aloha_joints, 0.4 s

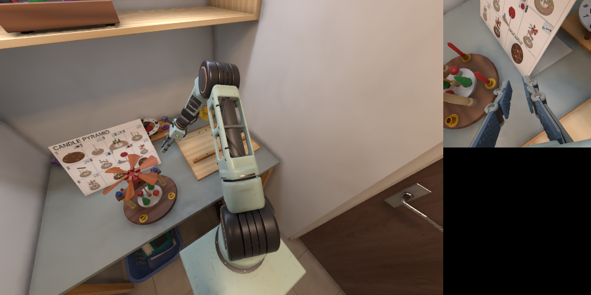R joints 22 54 17 88 42 42 -114, 637 71 160, 21 61 -76, 94 -34 -1, 24. Torso joints 434. Base. Camera -13 93 789, 56 -35 -74, -53 -85 0
[0.383, 0.942, 0.295, 1.531, 0.727, 0.736, -1.994, 0.17, 0.434, 0.000, 0.000, 0.000]

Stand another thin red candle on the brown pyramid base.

[0.407, 0.972, 0.230, 1.417, 0.837, 0.672, -1.859, 0.17, 0.434, 0.000, 0.000, 0.000]
